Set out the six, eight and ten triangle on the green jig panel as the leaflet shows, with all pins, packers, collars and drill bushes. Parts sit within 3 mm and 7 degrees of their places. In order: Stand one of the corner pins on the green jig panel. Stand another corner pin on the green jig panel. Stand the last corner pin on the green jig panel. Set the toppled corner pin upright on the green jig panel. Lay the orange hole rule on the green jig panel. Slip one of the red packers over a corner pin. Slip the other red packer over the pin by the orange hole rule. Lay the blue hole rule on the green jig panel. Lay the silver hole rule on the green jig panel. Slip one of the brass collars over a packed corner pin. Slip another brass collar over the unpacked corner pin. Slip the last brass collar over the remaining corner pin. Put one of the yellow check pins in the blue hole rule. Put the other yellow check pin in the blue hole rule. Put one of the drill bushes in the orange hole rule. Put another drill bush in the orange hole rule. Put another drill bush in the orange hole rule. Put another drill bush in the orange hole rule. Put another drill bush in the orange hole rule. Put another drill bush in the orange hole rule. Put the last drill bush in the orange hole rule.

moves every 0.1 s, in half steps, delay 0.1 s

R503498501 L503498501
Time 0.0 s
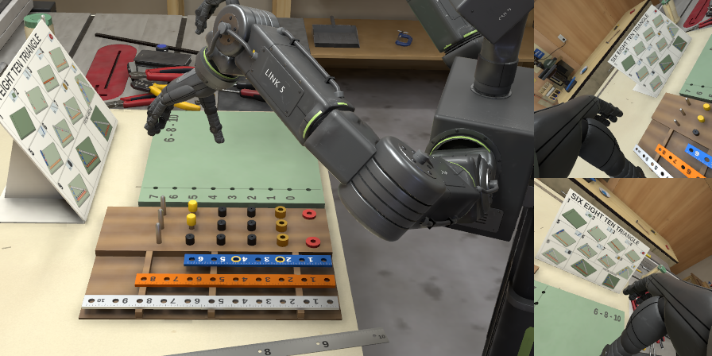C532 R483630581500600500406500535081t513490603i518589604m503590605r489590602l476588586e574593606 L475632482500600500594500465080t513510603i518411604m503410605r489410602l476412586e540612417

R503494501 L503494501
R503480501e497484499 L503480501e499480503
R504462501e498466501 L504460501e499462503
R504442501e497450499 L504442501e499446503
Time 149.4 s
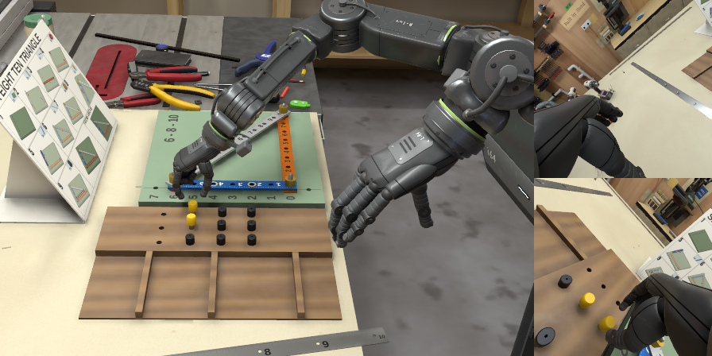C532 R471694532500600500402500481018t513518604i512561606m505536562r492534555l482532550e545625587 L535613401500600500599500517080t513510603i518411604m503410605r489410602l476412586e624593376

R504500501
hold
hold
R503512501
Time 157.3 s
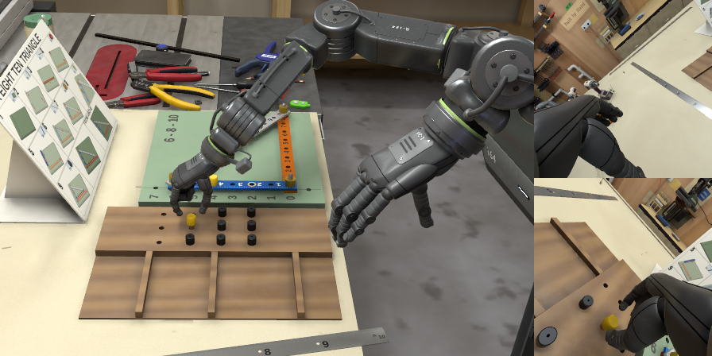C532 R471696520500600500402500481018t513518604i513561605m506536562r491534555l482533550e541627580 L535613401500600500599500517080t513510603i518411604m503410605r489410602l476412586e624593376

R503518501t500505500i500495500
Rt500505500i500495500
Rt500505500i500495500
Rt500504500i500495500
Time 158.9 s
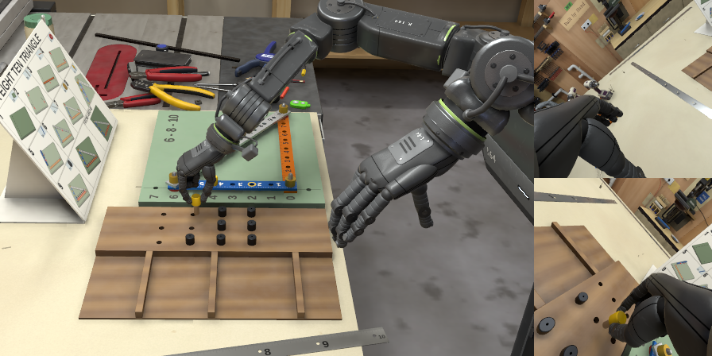C532 R473690523499600500402500479005t513526604i513552605m506537557r492534551l483533546e544623585 L535613401500600500599500517080t513510603i518411604m503410605r489410602l476412586e624593376

R588490602499492498500e583500605
R591496605500492500500e592506602
R590502601500492500500m500501498r500501498l500501499
R583506593499494498500
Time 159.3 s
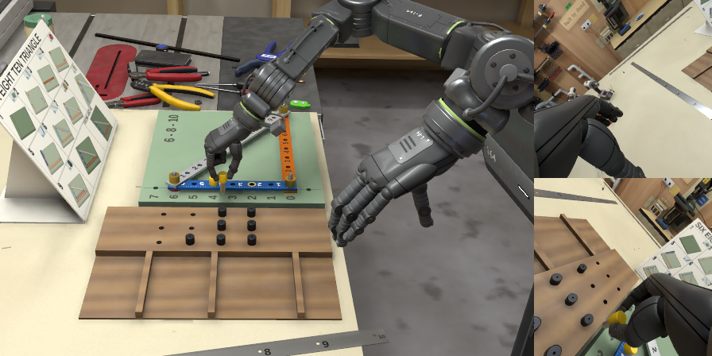C532 R487686539499600500403499475005t513526604i513552605m506537554r492534549l482533544e556622602 L535613401500600500599500517080t513510603i518411604m503410605r489410602l476412586e624593376

R565516571
R545522548
R525520525
R512512511
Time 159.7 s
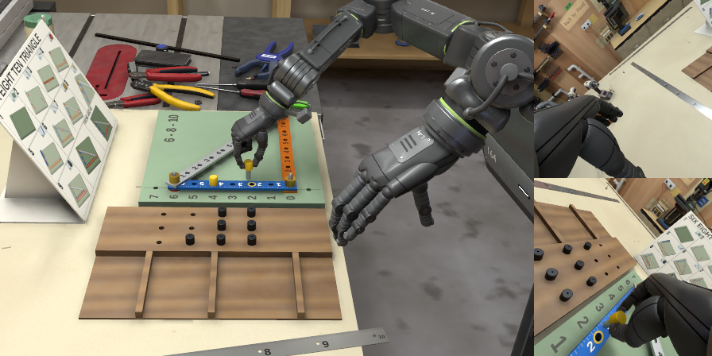C532 R498688552499600500404499472006t513526604i513552605m506538553r492535548l482534543e570625613 L535613401500600500599500517080t513510603i518411604m503410605r489410602l476412586e624593376

hold
R503500501500498500500
hold
hold
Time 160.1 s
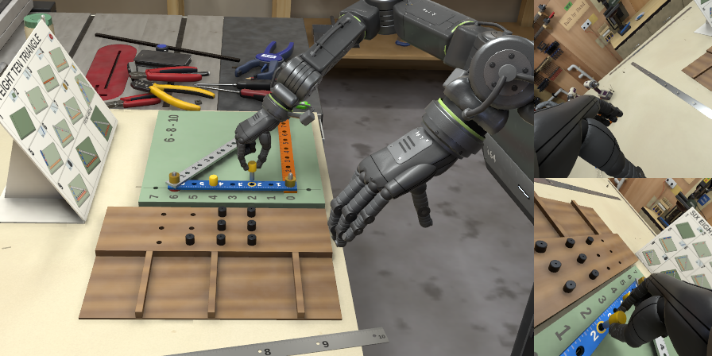C532 R499690553500600500404500472006t513526604i513552605m506538553r492535548l482534543e571625614 L534613401500600500599500517080t513510603i518411604m503410605r489410602l476412586e624593376

Rt502512497r500501499l500501499
hold
R503500501
R503502501
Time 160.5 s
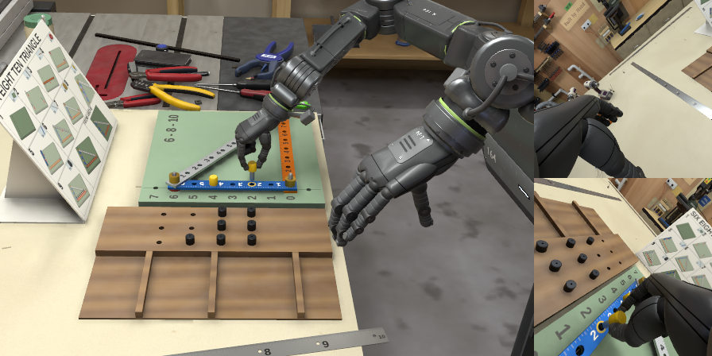C532 R499690554500600500404500471006t513526604i513552605m506538553r492536547l482535543e571625614 L535613401500600500599500517080t513510603i518411604m503410605r489410602l476412586e624593376

R503508501
R502510499
R502512499
R502514499
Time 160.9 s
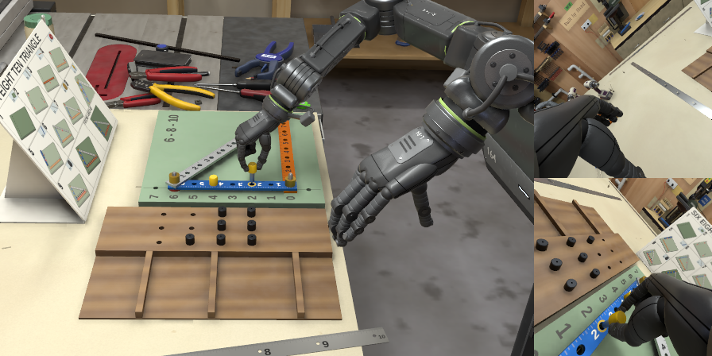C532 R499691554500600500404500471006t513526605i513552605m506538553r492536547l482535542e571626614 L535613401500600500599500517080t513510603i518411604m503410605r489410602l476412586e624593376

R503514501
R503514501
R503512501
R502512499
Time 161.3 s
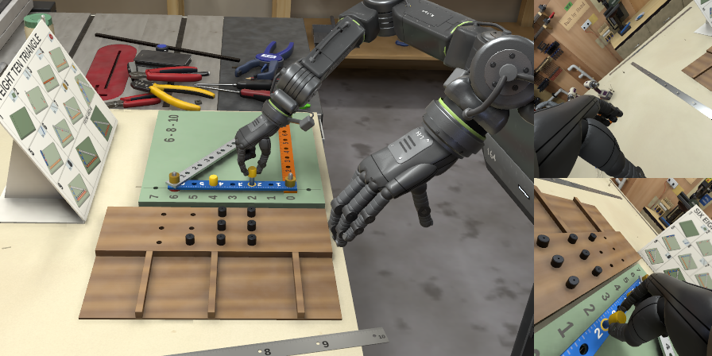C532 R499693554500600500404500471006t513526605i513552605m506538553r492536547l482535542e570626614 L535613401500600500599500517080t513510603i518411604m503410605r489410602l476412586e624593376

R502514499
R502514499
R503514501
R503512501
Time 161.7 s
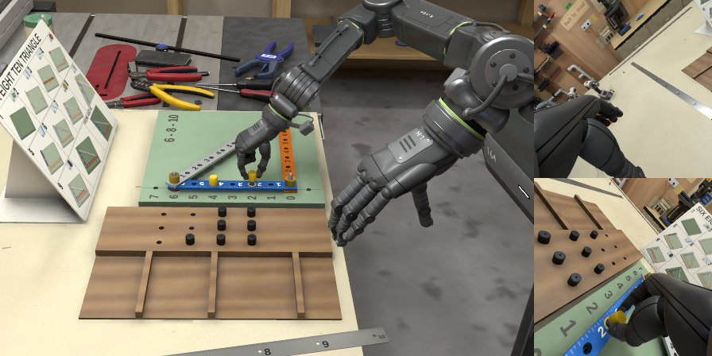C532 R499696554500600500404500471006t513526605i513552605m506538553r492536547l482535542e570627613 L535613401500600500599500517080t513510603i518411604m503410605r489410602l476412586e624593376

R503512501
R502510499
hold
hold
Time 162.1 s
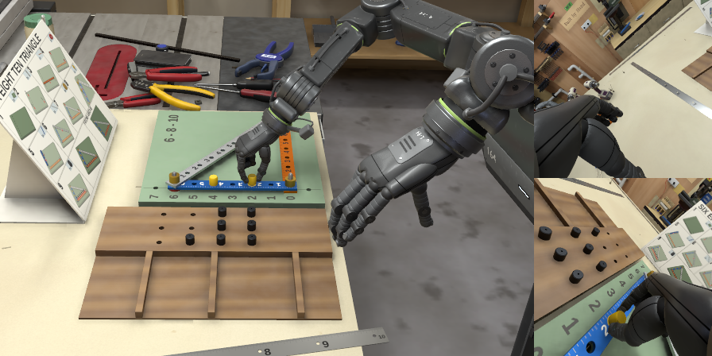C532 R499698554500600500404500471006t513526605i513552605m506538553r492536547l482535542e569628613 L535613401500600500599500517080t513510603i518411604m503410605r489410602l476412586e624593376

hold
R503500501
hold
Rt501509497i501491497
Rt500503499i500497499
Rt500499500i500501500
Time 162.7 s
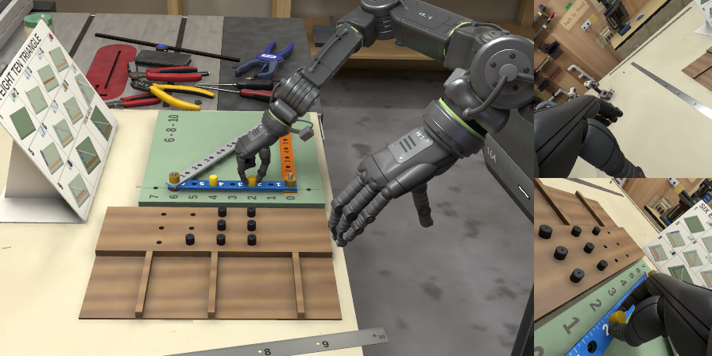C532 R499699554500600500404500471006t513526604i513552605m506538553r492536547l482535542e569628613 L535613401500600500599500517080t513510603i518411604m503410605r489410602l476412586e624593376

Rt500499500i500501500
Rt500498500i500502500
Rt500498500i500502500
R500496500t500498500
R502480499t500494500i500506500m500499503r500499502l500500501
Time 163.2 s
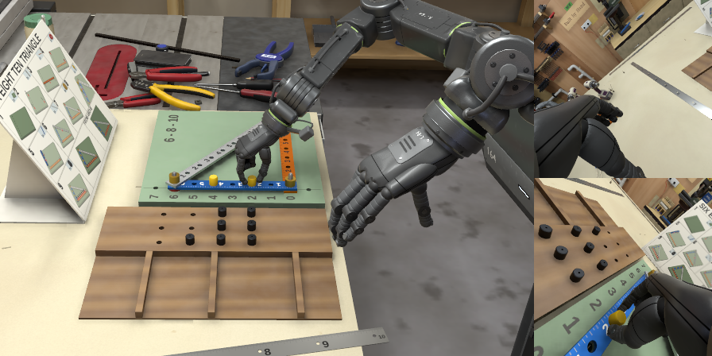C532 R499699554500600500404500471010t513524605i513555606m506538553r492536547l482535542e569628613 L535613401500600500599500517080t513510603i518411604m503410605r489410602l476412586e624593376

R501462497i500505500m500499506r500498505l501498504
R503448482500498500500m500499507r500500504l500499503
R502444461500492500500r500499503l501499505e486476490
R502458430500484500500m499500504r500500502e462476473
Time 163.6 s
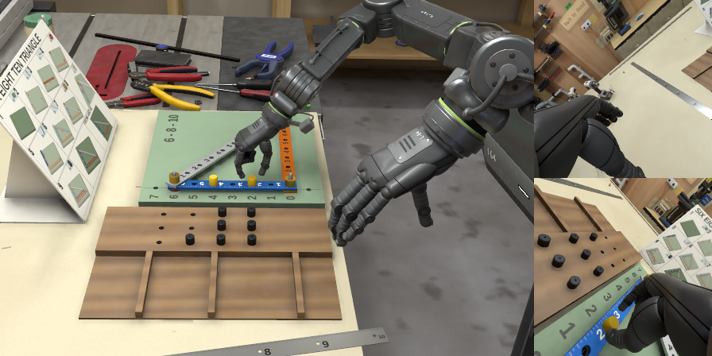C532 R499693552500600500404500471017t513518605i513560606m506536559r492535551l482534546e570627614 L535613401500600500599500517080t513510603i518411604m503410605r489410602l476412586e624593376

R502480405500478500500l500499503e445480459
R504510402500478500500r500500502e438492451
R503532413500480500500l500500501
R504544442500486500500m500500501r500500502
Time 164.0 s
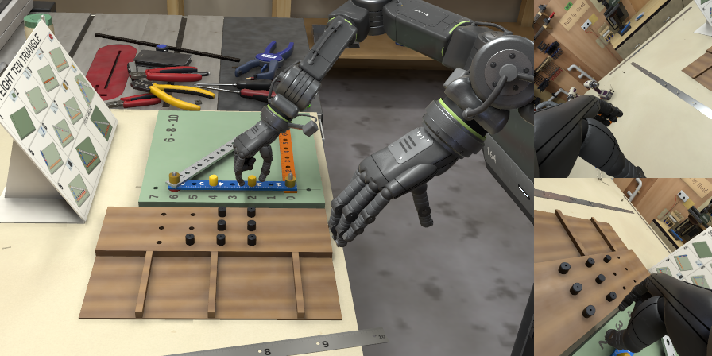C532 R499690538500600500408500460018t513518605i513560606m505536562r492534553l482533549e563624608 L535613401500600500599500517080t513510603i518411604m503410605r489410602l476412586e624593376

R504544467
R504532488l500500501
R503518497498498501500r500500501
hold
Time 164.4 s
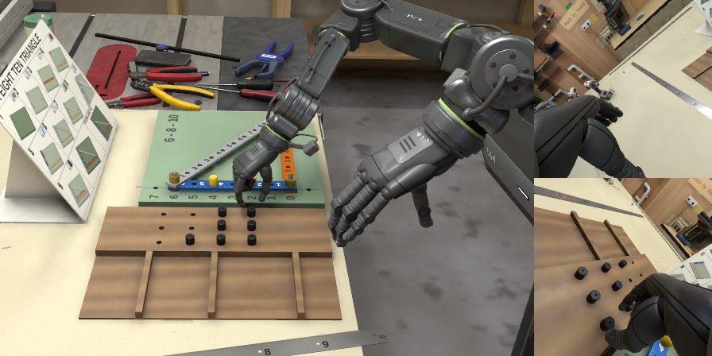C532 R500697532500600500410500456018t513518605i513560606m505536562r492534555l482533550e557626603 L535613401500600500599500517080t513510603i518411604m503410605r489410602l476412586e624593376

hold
hold
hold
R503512501
R503524501
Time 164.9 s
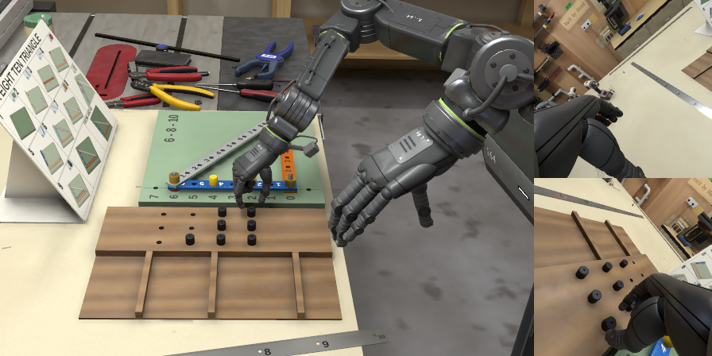C532 R499698532500600500410500456018t513518605i513560606m505536562r492534555l482533550e557626603 L535613401500600500599500517080t513510603i518411604m503410605r489410602l476412586e624593376

R503530501
R503526501t500503500i500496500
R503518501t500505500i500494500
hold
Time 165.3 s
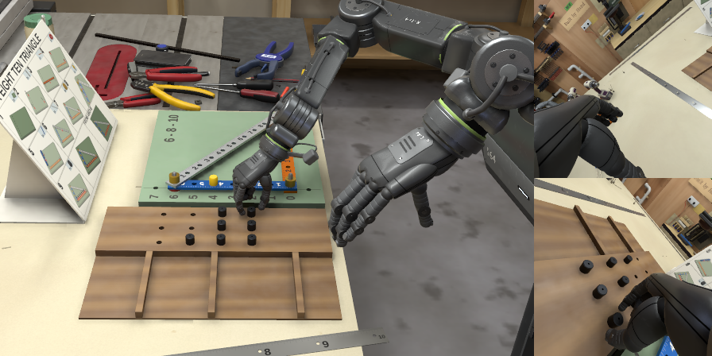C532 R500702532500600500410500456015t513519605i513559606m505536562r492534555l482533550e556628603 L535613401500600500599500517080t513510603i518411604m503410605r489410602l476412586e624593376

Rt500505500i500494500
Rt500504500i500494500
Rt499504500i500494500
Rt500504500i500498499
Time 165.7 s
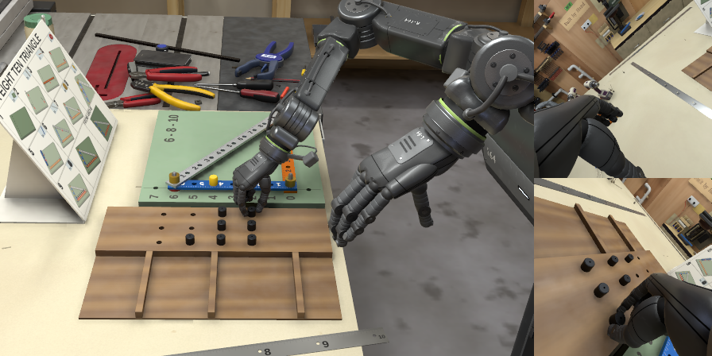C532 R500703532500600500410500456007t513525605i513553606m505536562r492534555l482533550e556629603 L535613401500600500599500517080t513510603i518411604m503410605r489410602l476412586e624593376

Rt500501500i501495499
R503496501t500505498i501491497m500500499r500500499l501500499
R503480501t501510497i502487496m500500497r500500497l501500498
R504462505t501512496i502486495
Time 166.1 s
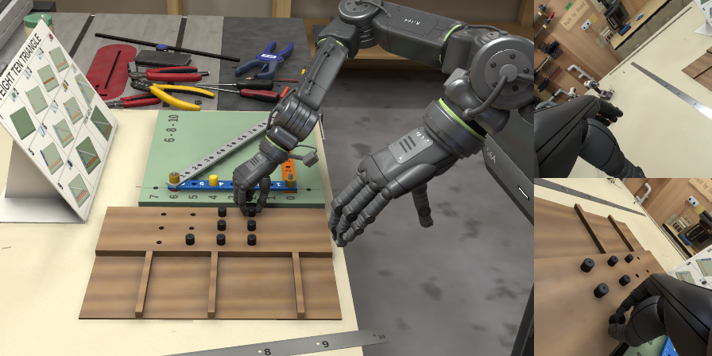C532 R500703532500600500410500456006t513525605i513551606m505536562r492534555l482533550e556629603 L535613401500600500599500517080t513510603i518411604m503410605r489410602l476412586e624593376

R512440517m500500497l501500498
R522428535t501513496m500500497r500500498l500500498
R538432559r500500498l500500498e566476554
R552446582m500500497r500500498l500500498
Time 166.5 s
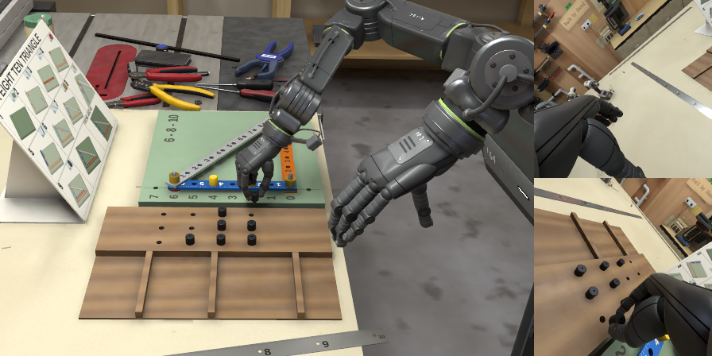C532 R501695535500600500410500456005t513526604i513550606m505537559r492534552l483533548e560626606 L535613401500600500599500517080t513510603i518411604m503410605r489410602l476412586e624593376

R565466603
R573484615m500500497r500500498l500500498
R573508613
R565528603
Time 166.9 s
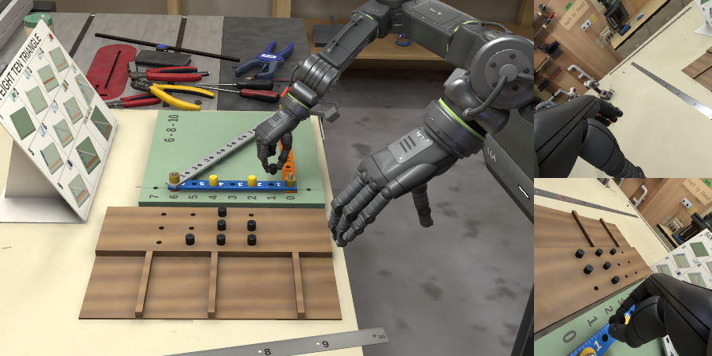C532 R511688552499600500410499456005t513526604i513550606m505537555r492534550l482533545e577626617 L535613401500600500599500517080t513510603i518411604m503410605r489410602l476412586e624593376

R547544573m500501498r499501498l500501499
R529550545
R514536518
R506520506
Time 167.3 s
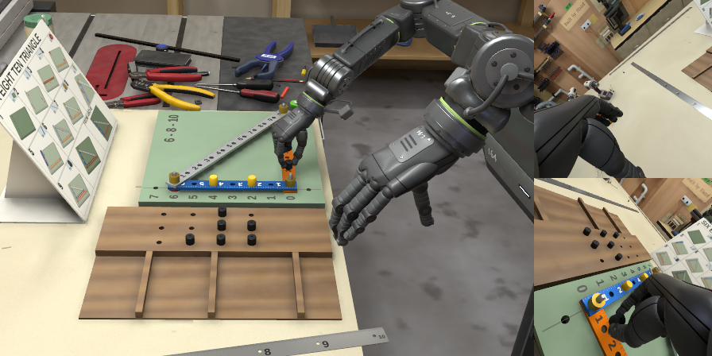C532 R519695564500600499410500456006t513526604i513550606m505538553r491535548l482534544e593631623 L535613401500600500599500517080t513510603i518411604m503410605r489410602l476412586e624593376

Rr500501499l500501499
hold
hold
hold
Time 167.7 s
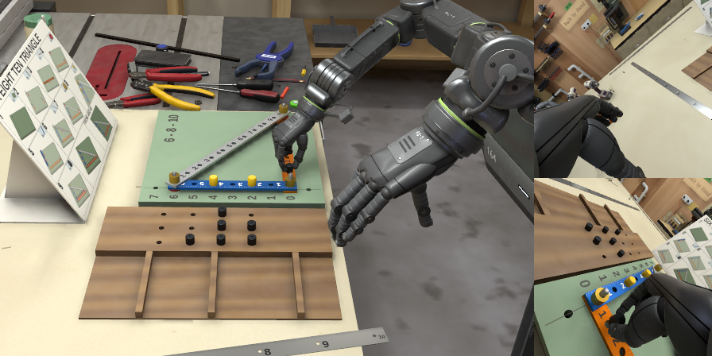C532 R519696564500600500410500456006t513526604i513550606m505538553r491535547l482535543e593631623 L535613401500600500599500517080t513510603i518411604m503410605r489410602l476412586e624593376

R502500499
hold
R504504499
R504506499
R504510499
R503510501
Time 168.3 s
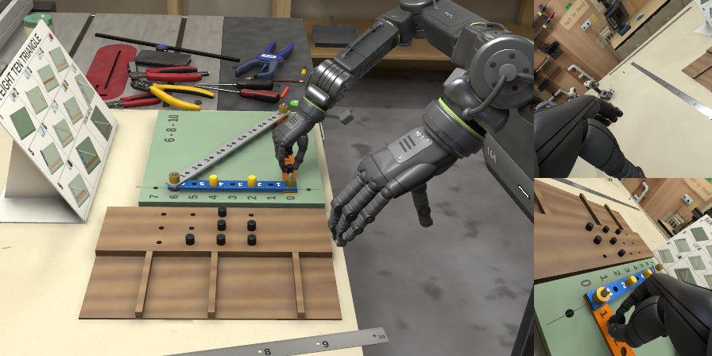C532 R519697564500600500410500456006t513526604i513550606m505538553r491535547l482535543e593631623 L535613401500600500599500517080t513510603i518411604m503410605r489410602l476412586e624593376

R503512501
R501512502
R502510499
hold
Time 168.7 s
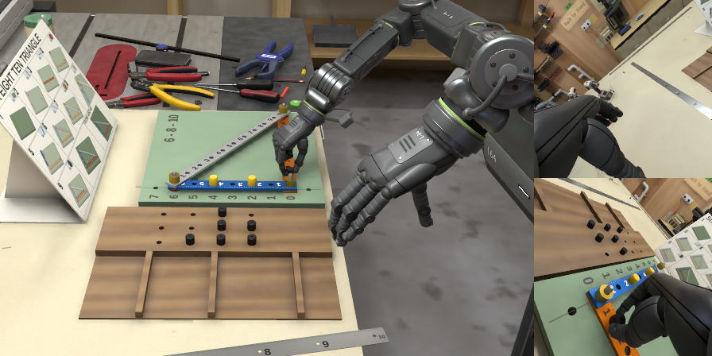C532 R519699564500600500410500456005t513526604i513550606m505538553r491535547l482535543e592631623 L535613401500600500599500517080t513510603i518411604m503410605r489410602l476412586e624593376

hold
hold
hold
Rt501506498i501494498
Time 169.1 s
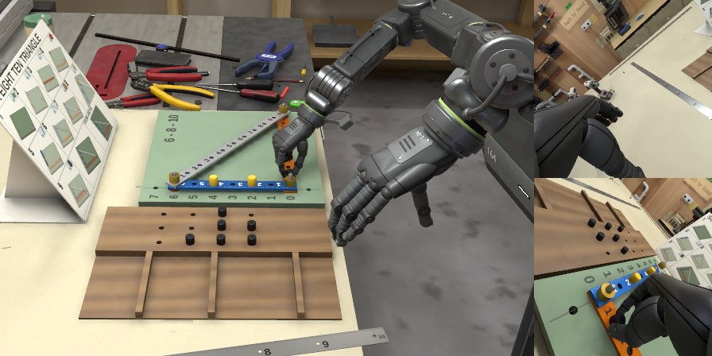C532 R519700564500600500410500456005t513526604i513550606m505538553r491535547l482535543e592631623 L535613401500600500599500517080t513510603i518411604m503410605r489410602l476412586e624593376

Rt501500500i500499500
Rt500499500i500501500
Rt500498500i500501500
Rt500498500i500502500
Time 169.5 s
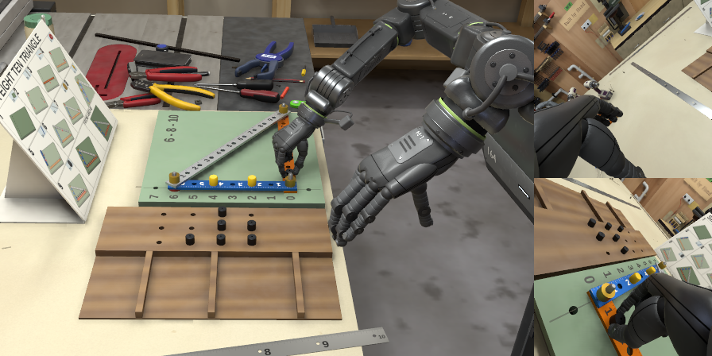C532 R519700564500600500410500456007t513525604i513552606m505538553r491535547l482535543e592631623 L535613401500600500599500517080t513510603i518411604m503410605r489410602l476412586e624593376

R501496502t500501500i500499500
R502478499t500495500i500505499m500500501r500500501l500500501
R499458498t500494500i500507499m500498503r500500503l501498502
R494442481t500495500m500498504r500499503l501498504
R485438461m500499506r500499505l500499503
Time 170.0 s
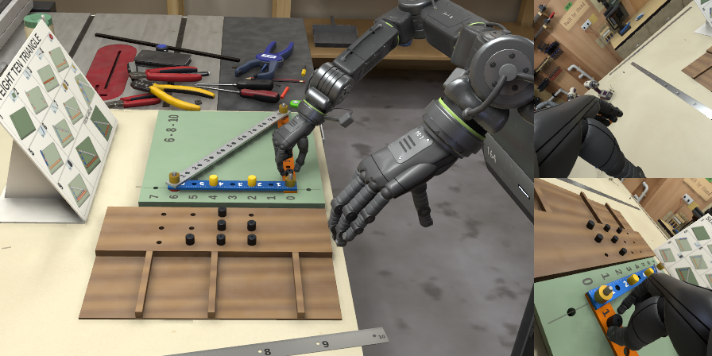C532 R519698564500600500410500456012t513522604i513554605m505538553r491535547l481535543e593631623 L535613401500600500599500517080t513510603i518411604m503410605r489410602l476412586e624593376

R470450428m500500505l500500502
R458468402m500501505r500500503l500500501
R449484384l500500501
R444494375r500500502l500500501
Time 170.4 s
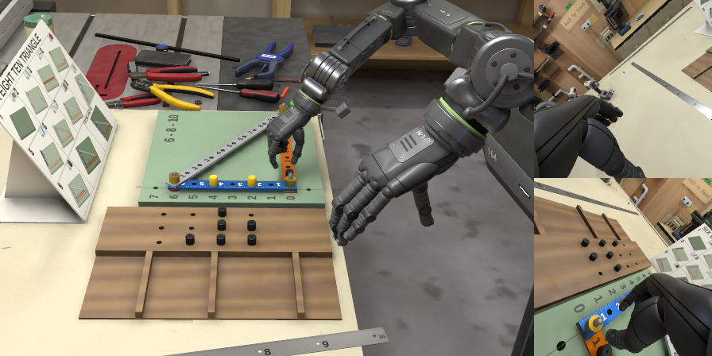C532 R516689557500600500410500456017t513518604i513560605m505536560r492534553l482533547e584628620 L535613401500600500599500517080t513510603i518411604m503410605r489410602l476412586e624593376

R446498373l500500501
R448502374l501500501e380486411
R455518388l501500501e398492413
R461532407r500499501l500500501
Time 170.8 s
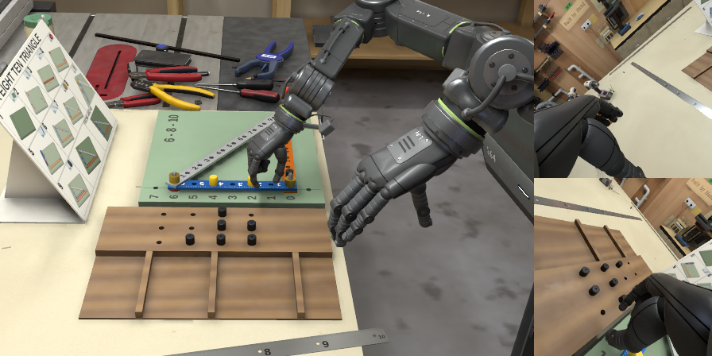C532 R505689534501600500410501456018t513518604i513560605m505537562r492534555l482533548e563625608 L534613401500600500599500517080t513510603i518411604m503410605r489410602l476412586e624593376

R474546439l500500501
R487548466
R496536487
hold
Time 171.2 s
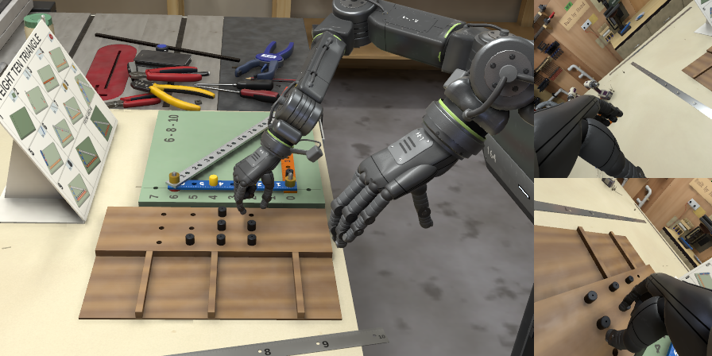C532 R500694522501600500410501456018t513518604i513560605m505537562r492533556l482533549e552627597 L534613400500600500599500517080t513510603i518411604m503410605r489410602l476412586e624593376

hold
R503500501501500502500
hold
hold
